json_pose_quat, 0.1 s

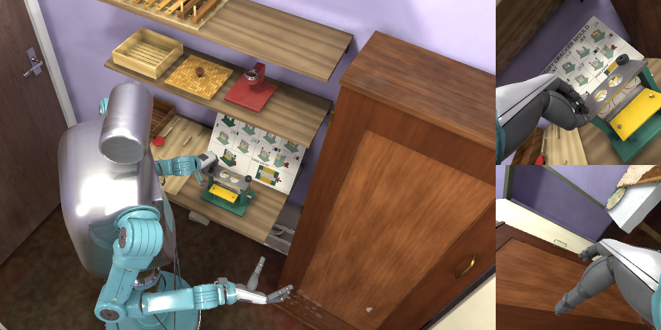R 395 -348 312, 87 48 14, 50 -81 -31, 96, tips 15 -12 123, 21 106 124, 4 106 125. L 344 208 170, 21 16 -96, -76 -59 -26, 20, tips 15 -29 124, 21 -64 125, 4 -65 125. Base. Camera 44 -839 1534, 26 58 -77, 95 -31 8
{"right": {"position": [0.395, -0.348, 0.312], "rotation": [0.304, -0.655, -0.062, -0.689], "gripper": 0.096, "thumb": [0.015, -0.012, 0.123], "index": [0.021, 0.106, 0.124], "middle": [0.004, 0.106, 0.125]}, "left": {"position": [0.344, 0.208, 0.170], "rotation": [0.120, -0.891, 0.435, -0.057], "gripper": 0.020, "thumb": [0.015, -0.029, 0.124], "index": [0.021, -0.064, 0.125], "middle": [0.004, -0.065, 0.125]}, "base": [0.000, 0.000, 0.000]}

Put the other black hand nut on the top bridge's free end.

{"left": {"position": [0.347, 0.209, 0.169], "rotation": [0.116, -0.891, 0.435, -0.056], "gripper": 0.005, "thumb": [0.017, -0.045, 0.119], "index": [0.020, -0.054, 0.122], "middle": [0.004, -0.060, 0.123]}}
